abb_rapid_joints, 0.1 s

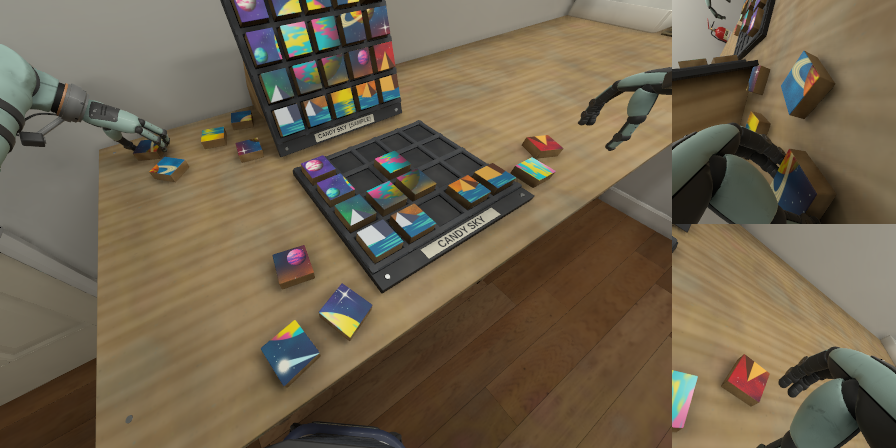R joints 85 81 -44 77 104 -85 42, 676 -415 85, 0 0 -100, 100 0 0, 61, tips 12 2 105, 18 76 105, 4 76 105. L joints 90 64 -40 27 140 -105 -70, 697 463 16, 34 7 -94, -19 98 0, 45, tips 13 -9 105, 18 -67 105, 3 -68 105. Torso joints 98. Base. Head 4 32. Camera 259 7 333, 61 6 -79, 7 -100 -3
T_ROB_R: MoveAbsJ [85.3,81.1,-43.6,77.5,104.0,-85.3,42.2], vmax, fine, tool0;
T_ROB_R: g_MoveTo 61.3;
T_ROB_R: Set_thumb [12.5,2.5,104.6];
T_ROB_R: Set_index [17.9,76.4,105.4];
T_ROB_R: Set_middle [3.6,76.4,105.3];
T_ROB_L: MoveAbsJ [89.8,64.4,-39.7,27.1,140.2,-104.9,-70.2], vmax, fine, tool0;
T_ROB_L: g_MoveTo 45.3;
T_ROB_L: Set_thumb [12.8,-9.5,104.5];
T_ROB_L: Set_index [18.1,-67.1,105.4];
T_ROB_L: Set_middle [3.5,-67.6,104.9];
Set_torso [98.1];
Set_base [0.0,0.0,0.0];
Set_head [4.3,32.4];

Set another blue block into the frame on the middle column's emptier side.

T_ROB_R: g_MoveTo 61.5;
T_ROB_R: Set_thumb [12.6,2.2,104.5];
T_ROB_R: Set_index [17.8,76.0,105.3];
T_ROB_R: Set_middle [3.9,76.8,105.3];
T_ROB_L: MoveAbsJ [91.1,64.5,-39.7,26.5,140.2,-106.1,-69.2], vmax, fine, tool0;
T_ROB_L: g_MoveTo 30.0;
T_ROB_L: Set_thumb [13.7,-27.2,102.5];
T_ROB_L: Set_index [16.9,-56.2,104.3];
T_ROB_L: Set_middle [3.5,-59.6,103.9];
Set_base [0.0,-0.1,0.0];
Set_head [4.3,32.3];
